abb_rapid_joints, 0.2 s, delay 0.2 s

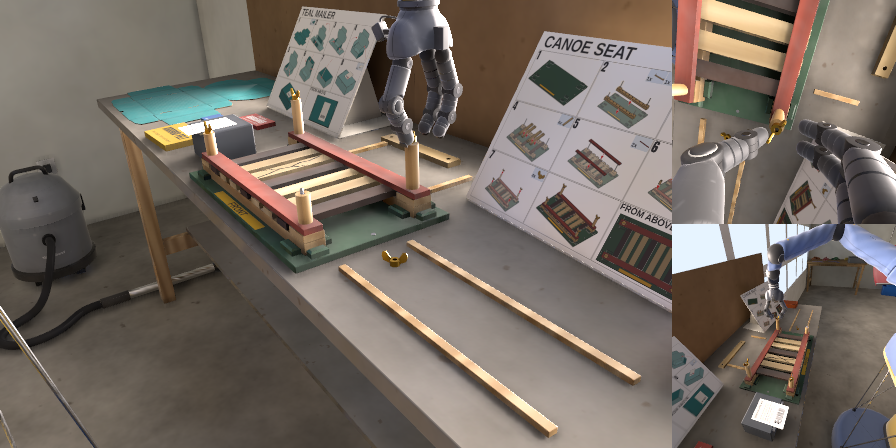R joints 122 35 -123 100 -73 23 139, 795 -245 974, 0 0 -100, 98 20 0, 38, tips 0 -32 177, 15 28 178, -15 28 178. Torso joints 593. Base. Camera 256 -958 1244, 42 80 -43, 86 -50 -8
MoveAbsJ [121.6,35.5,-122.7,99.7,-72.8,22.7,138.6], vmax, fine, tool0;
g_MoveTo 37.6;
Set_thumb [0.0,-32.1,177.0];
Set_index [15.2,28.0,178.2];
Set_middle [-15.2,28.0,178.0];
Set_torso [593.0];
Set_base [0.0,0.0,0.0];

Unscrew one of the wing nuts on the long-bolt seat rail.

MoveAbsJ [121.1,34.9,-123.4,95.9,-73.6,23.4,147.8], vmax, fine, tool0;
g_MoveTo 37.4;
Set_thumb [0.0,-31.6,177.3];
Set_index [15.2,28.3,178.3];
Set_middle [-15.2,27.5,178.0];
Set_base [0.0,-0.1,0.0];
